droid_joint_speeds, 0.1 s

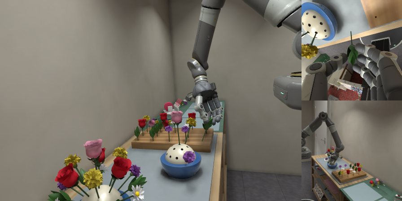R joints 12 36 -18 120 17 68 43, 406 -75 175, -20 49 -85, -52 -79 -33, 24, tips 0 -22 175, 30 16 177, 0 25 178, -30 15 176. Torso joints 865. Base. Camera 321 837 426, 35 -92 -16, -94 -34 -9

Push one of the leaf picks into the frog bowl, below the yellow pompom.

[0.83, -0.06, 0.48, 0.72, 1.13, -0.31, -1.55, 0.94, 0.000, 0.000, 0.000, 0.000, 0.000, 0.000, 0.000, 0.000, 0.000, 0.000, 0.000, 0.000, 0.000, 0.000, 0.000, 0.00]
